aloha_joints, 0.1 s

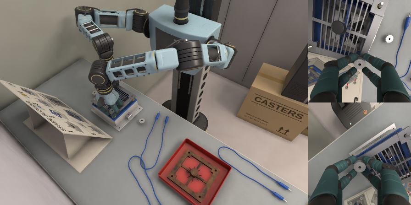R joints 104 48 -89 119 -76 95 -165, 393 -145 109, 0 0 -100, 55 83 0, 12, tips 19 -14 131, 19 14 131, -19 14 131, -19 -14 132. L joints 123 -2 -124 65 -44 77 159, 515 -22 110, 0 0 -100, -31 95 0, 12, tips 19 14 131, 19 -14 131, -19 -14 131, -19 14 131. Torso joints 606. Base. Camera 786 460 806, -47 -41 -78, -63 78 -3
[2.140, -0.042, -2.173, 1.129, -0.776, 1.352, 2.781, 0.11, 0.019, 0.014, 0.131, 0.019, -0.014, 0.131, -0.019, -0.014, 0.131, -0.019, 0.014, 0.131, 1.814, 0.844, -1.550, 2.079, -1.333, 1.666, -2.878, 0.11, 0.019, -0.014, 0.131, 0.019, 0.014, 0.131, -0.019, 0.014, 0.131, -0.019, -0.014, 0.132, 0.606, 0.000, 0.000, 0.000]

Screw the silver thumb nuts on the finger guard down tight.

[2.140, -0.042, -2.174, 1.131, -0.776, 1.350, 2.787, 0.11, 0.019, 0.014, 0.131, 0.019, -0.014, 0.131, -0.019, -0.014, 0.132, -0.019, 0.014, 0.131, 1.815, 0.842, -1.550, 2.080, -1.336, 1.667, -2.881, 0.11, 0.019, -0.014, 0.131, 0.019, 0.014, 0.131, -0.019, 0.015, 0.131, -0.019, -0.014, 0.132, 0.606, 0.000, 0.000, 0.000]
